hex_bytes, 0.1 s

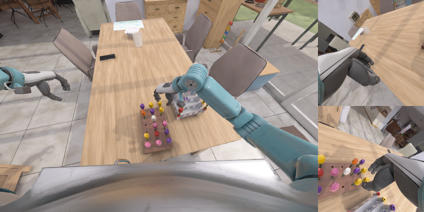R 21 439 310, 0 100 0, -84 0 54, 39, tips 16 20 124, 21 74 125, 5 74 125. L -414 352 292, 0 100 0, -7 0 -100, 41, tips 15 -19 124, 21 -75 126, 4 -75 125. Base. Head -2 57. Camera 671, 0 84 54, 100 0 0

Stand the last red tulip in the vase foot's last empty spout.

9187A88587FE7FC7DD97A800800800800800800800800800800800800800800800905800800800800800800800800800800800800800800
